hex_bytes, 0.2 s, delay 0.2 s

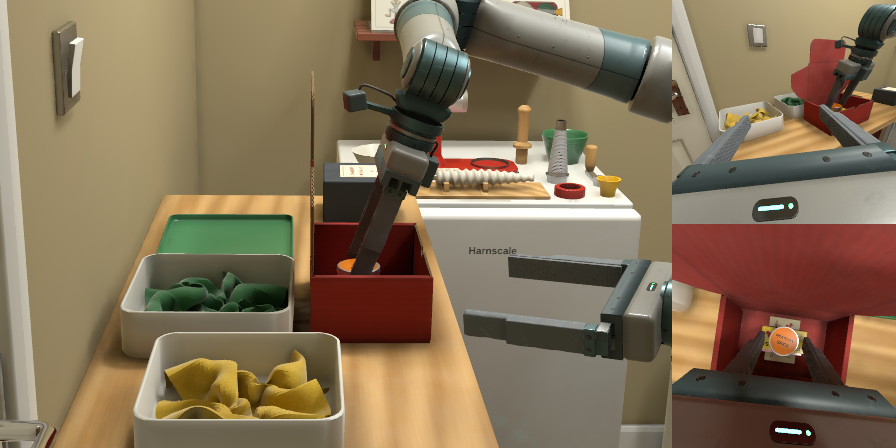R 37 475 1361, -34 94 -1, -3 0 100, 70. L 171 405 1062, -89 7 45, 44 -11 89, 128. Base. Camera 544, 0 30 95, 100 -1 0

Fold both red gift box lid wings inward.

85E7FD70A80080080074D800800800800800800000800800800
